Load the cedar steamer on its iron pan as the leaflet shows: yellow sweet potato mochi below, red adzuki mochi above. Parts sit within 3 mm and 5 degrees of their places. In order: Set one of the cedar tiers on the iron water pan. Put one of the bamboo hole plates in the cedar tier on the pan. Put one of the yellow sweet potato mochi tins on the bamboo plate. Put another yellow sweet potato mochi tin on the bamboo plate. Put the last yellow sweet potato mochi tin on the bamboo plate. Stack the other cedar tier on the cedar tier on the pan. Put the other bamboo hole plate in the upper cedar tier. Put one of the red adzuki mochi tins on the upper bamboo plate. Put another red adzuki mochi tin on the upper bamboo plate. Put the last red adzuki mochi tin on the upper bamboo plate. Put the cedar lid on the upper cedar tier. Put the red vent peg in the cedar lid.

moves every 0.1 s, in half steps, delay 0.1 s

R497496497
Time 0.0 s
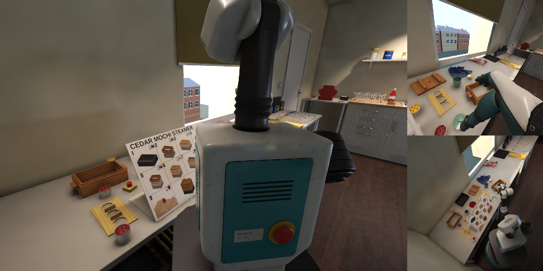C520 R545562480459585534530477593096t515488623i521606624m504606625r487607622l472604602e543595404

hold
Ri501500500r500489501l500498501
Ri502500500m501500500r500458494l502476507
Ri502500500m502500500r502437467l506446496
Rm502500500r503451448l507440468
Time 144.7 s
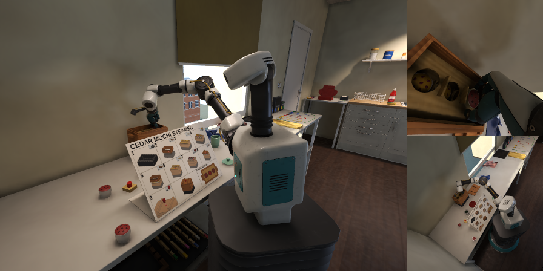C520 R426586526529594517448501585038t515510624i515583626m506544566r490542558l478540552e503521489

R503486497m500500505r500498504l500500502
R503468497r500499505l500500502
R510450490500504503500m500500502
R523438475497510508500l500500502
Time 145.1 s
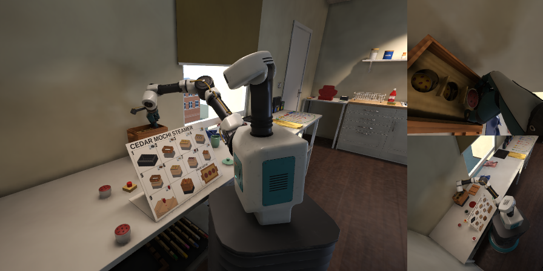C520 R426585526529594517448501585038t516511624i515584626m506544573r490540564l479539557e503521489

R535442461496518513500
R542454454494522514500l501500502
R536472462494518511500
R520486478
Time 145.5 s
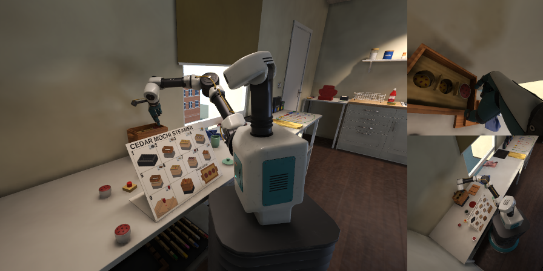C520 R431575520524596512456499590038t516511624i515584626m506544574r490540566l479539559e510517489

hold
hold
R501496499
B500501501
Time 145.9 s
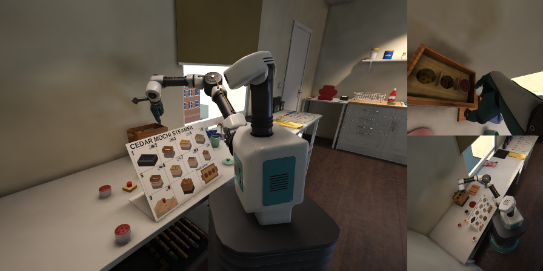C520 R433574518522597510460500592038t516511624i515584626m506544574r490540566l479539560e512516490

B499507508
B498518521
B496531536
R503490486 B494544550
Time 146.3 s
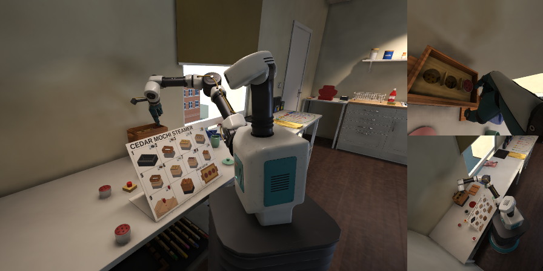C520 R431574513522597510458501591038t516511624i515584626m506544574r490540566l479539560e511516486

B492554562
B491562571
B490564575
B489566577
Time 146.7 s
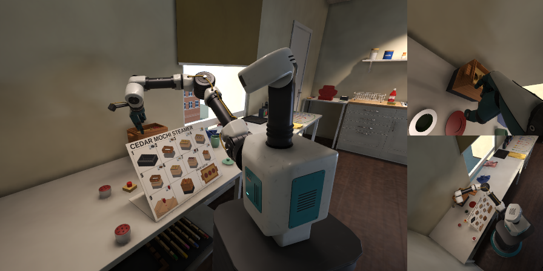C520 R417573469520597514443500582038t516511624i515584626m506544574r490540566l479539560e501516457

B489564574
B490560570
B491552561
B493542549
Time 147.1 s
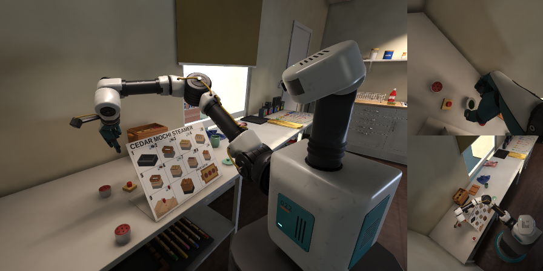C520 R411573414517597518427500568038t516511624i515584626m506544574r490540566l479539560e494517420

B496530535
B498516519
hold
hold
